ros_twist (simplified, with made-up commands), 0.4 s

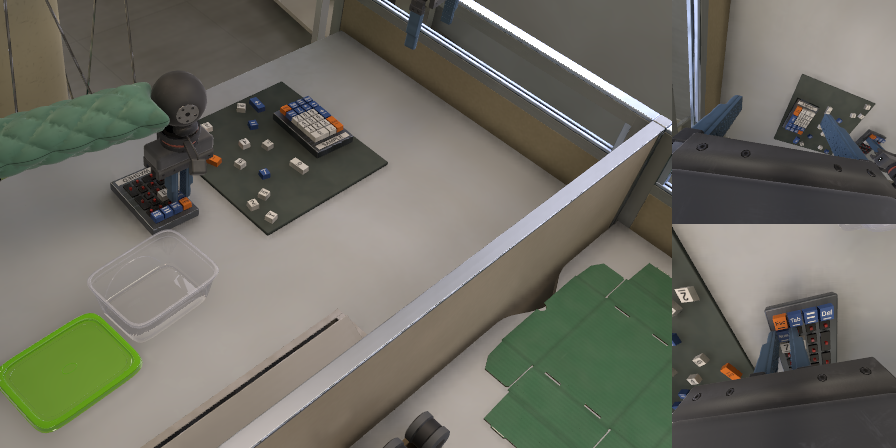R 632 -182 43, 0 0 -100, -19 -98 0, 16. L 820 258 286, 0 0 -100, 0 -100 0, 110. Camera 1389 -927 1088, -35 60 -72, 78 61 13

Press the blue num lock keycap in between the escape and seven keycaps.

right_twist: {linear: {x: -0.001, y: -0.001, z: 0.001}, angular: {x: 0.00, y: 0.00, z: 0.00}}
right_gripper: {position: 0.031}
left_twist: {linear: {x: -0.001, y: 0.001, z: 0.000}, angular: {x: 0.00, y: 0.00, z: 0.00}}
left_gripper: {position: 0.110}
